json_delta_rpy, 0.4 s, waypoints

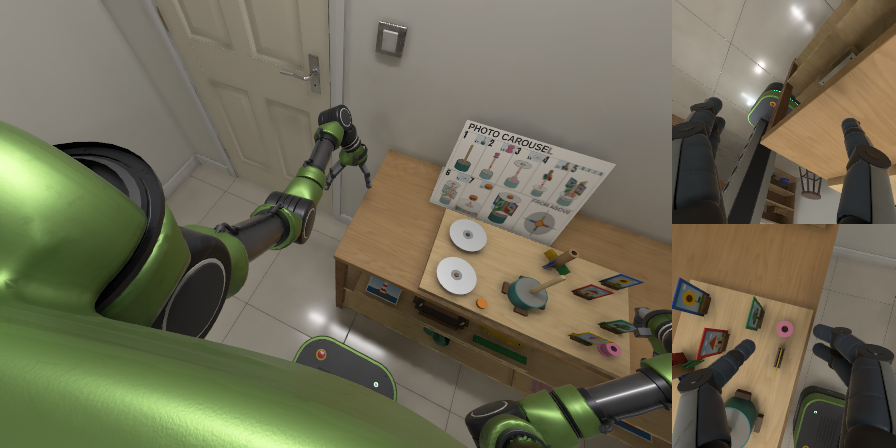R 474 -579 177, 16 -44 -88, -94 -34 0, 64, tips 0 -41 145, 12 40 147, -12 40 147. L 637 251 99, -30 -2 -95, 53 -84 -15, 126, tips 0 75 145, 12 -74 147, -12 -74 147. Base. Camera 93 28 870, 44 22 -87, 44 -90 0

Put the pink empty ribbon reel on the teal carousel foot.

{"right": {"position": {"x": 0.7, "y": -1.8, "z": -85.4}, "grip": 0.51, "thumb": {"thumb_x": 0.0, "thumb_y": -0.2, "thumb_z": -0.4}, "index": {"index_x": 0.0, "index_y": 0.4, "index_z": 0.0}, "middle": {"middle_x": 0.0, "middle_y": 0.4, "middle_z": 0.0}}, "left": {"position": {"x": 0.0, "y": 0.0, "z": -0.4}}, "base": {"forward": 0.0, "left": 0.1, "turn_left": 0.0}}
